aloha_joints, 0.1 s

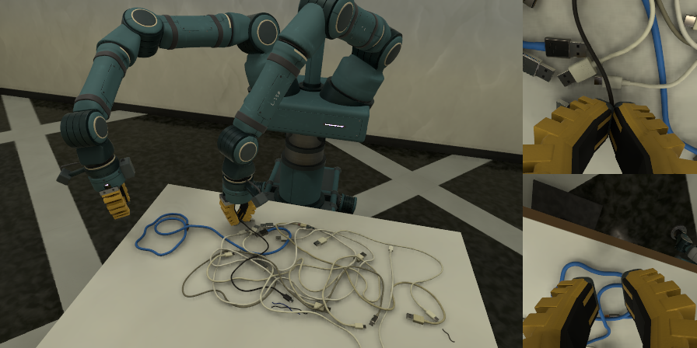R joints 41 67 43 64 -53 68 67, 642 -345 81, -6 20 -98, -87 -49 -5, 21. L joints -30 73 -9 81 -15 37 79, 556 -95 36, -1 0 -100, 64 -77 -1, 0. Torso joints 106. Camera 1243 102 611, -83 -18 -53, -23 97 3
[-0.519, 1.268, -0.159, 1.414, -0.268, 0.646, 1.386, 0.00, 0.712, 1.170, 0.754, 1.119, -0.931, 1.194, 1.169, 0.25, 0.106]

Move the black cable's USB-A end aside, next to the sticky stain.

[-0.523, 1.252, -0.160, 1.424, -0.267, 0.649, 1.385, 0.00, 0.712, 1.170, 0.754, 1.121, -0.931, 1.192, 1.170, 0.23, 0.106]
